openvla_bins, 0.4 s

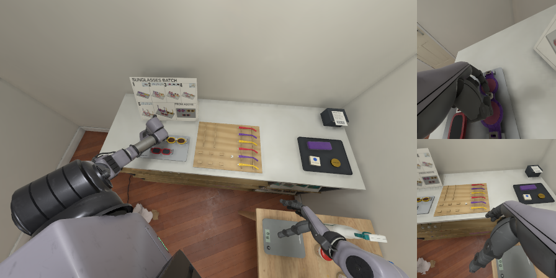R 268 282 511, -57 38 73, 44 -61 66, 96, tips 15 -12 123, 26 105 124, 5 106 125, -16 106 122, -40 102 103. L -390 -8 968, 5 30 95, 97 -23 2, 3, tips 15 -32 109, 22 -56 110, 5 -45 64, -12 -43 57, -28 -40 51. Base. Head 46 65. Camera 1727, 0 -42 -91

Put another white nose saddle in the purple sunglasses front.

128 128 128 128 128 128 255 128 128 128 128 128 128 128 128 128 128 128 128 128 128 128 128 129 130 128 128 128 1 129 125 126 127 131 126 128 128 130 128 129 129 128 128 129 128 128 128 128 128
